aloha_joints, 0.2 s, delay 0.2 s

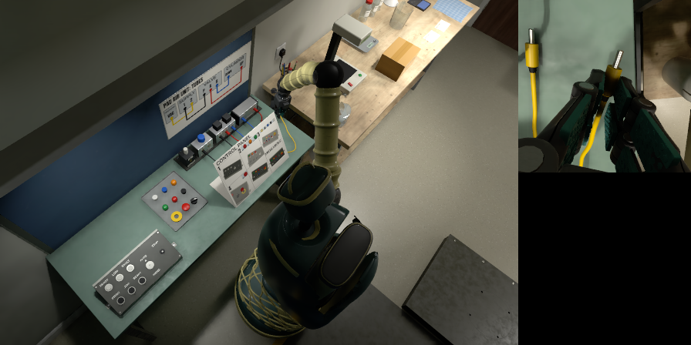R joints 154 22 -31 111 -6 -36 -7, 567 -608 69, 1 0 -100, -44 -90 0, 13. Torso joints 557. Base. Camera -24 521 1603, 25 -42 -87, -78 -62 8
[2.691, 0.387, -0.549, 1.934, -0.101, -0.620, -0.117, 0.11, 0.557, 0.000, 0.000, 0.000]

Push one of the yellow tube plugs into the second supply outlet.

[2.835, 0.310, -0.589, 1.876, -0.096, -0.838, -0.131, 0.00, 0.557, 0.000, 0.000, 0.000]
